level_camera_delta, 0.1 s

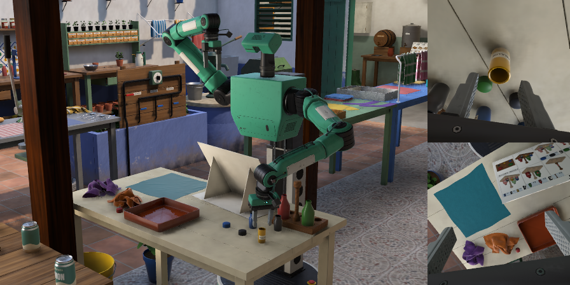R -9 266 2605, 3 100 3, 49 1 -87, 110. L 181 805 1991, -4 98 21, -97 1 -23, 50. Base. Camera 887, 0 24 97, 100 1 0

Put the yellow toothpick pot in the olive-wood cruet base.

L501501500500500500500 B500500500
